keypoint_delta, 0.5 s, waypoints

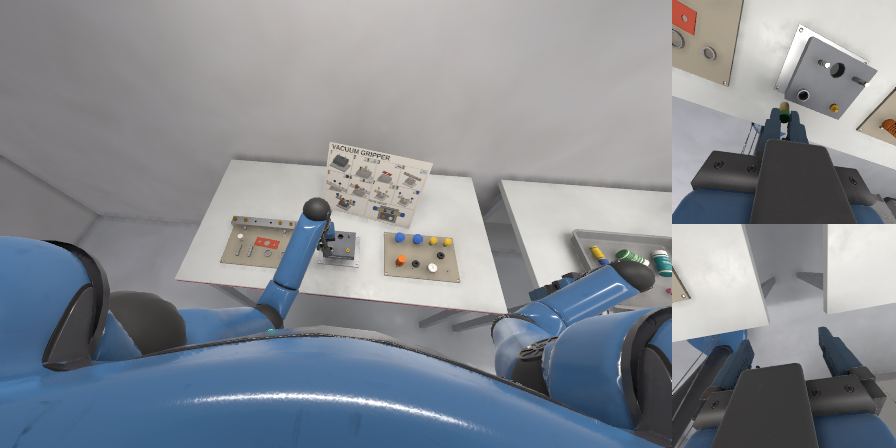R 689 744 169, 0 100 0, 99 0 -10, 94. L -52 742 352, 0 100 0, 99 0 11, 14. Base. Head 6 59. Camera 894, 0 86 51, 100 0 0

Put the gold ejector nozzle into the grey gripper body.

R500500500 L518500511485500490513500508 B500500500
